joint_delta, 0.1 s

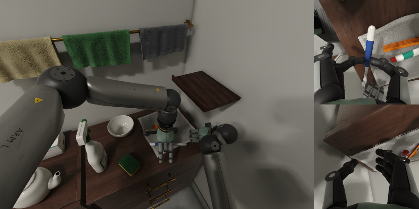R joints 1 0 1 124 65 -96 -149, 510 -292 52, 54 9 -84, 4 99 13, 45, tips 0 -32 145, 23 30 147, 0 30 146, -23 30 147. L joints 100 -7 -112 86 -68 10 -2, 472 -94 75, 2 1 -100, 100 -8 2, 7, tips 0 16 129, 23 -83 143, 0 -10 131, -23 -87 141. Torso joints 724. Base. Head -8 42. Camera 137 -13 657, 73 -10 -67, -14 -99 0

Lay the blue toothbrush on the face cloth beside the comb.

R500500501500500500499499t500500500i500500500m500501500r500500500 L508496484478513517416493t500497498i500500500m500505497r500495497 B500500500
